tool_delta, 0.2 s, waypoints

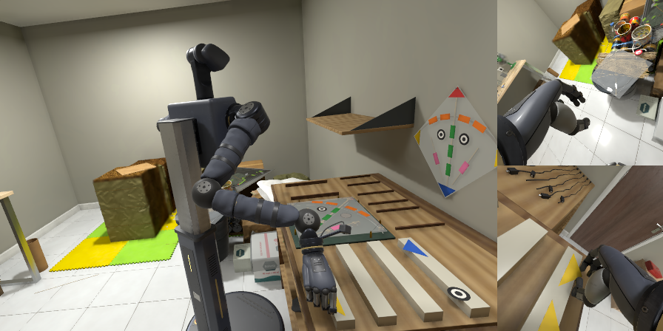R 143 552 521, 0 100 -5, 1 -5 -100, 5, tips 18 31 105, 18 60 107, 7 43 69, -9 41 61, -22 40 55. L -285 364 1611, 0 100 0, 76 0 -65, 33, tips 15 -23 125, 24 -71 126, 6 -71 125, -10 -40 66, -21 -39 59. Base. Camera 1427, -3 27 96, 99 11 0

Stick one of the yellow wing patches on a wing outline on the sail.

R500500498500500500499t500501500i500499500m500500501r500500501l500500500 L500500500500500500501t500500500i500500500m500500500r500500500l500500500 B500500500
